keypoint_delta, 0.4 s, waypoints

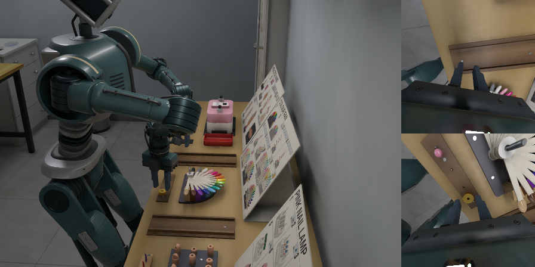R -141 738 1216, 1 100 0, 91 -1 -42, 35. L -77 708 1483, 0 100 1, 90 0 -43, 23. Base. Camera 781, 0 41 91, 100 1 0

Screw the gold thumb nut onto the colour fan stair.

R500509500498500496501500503 L500500500 B500500500
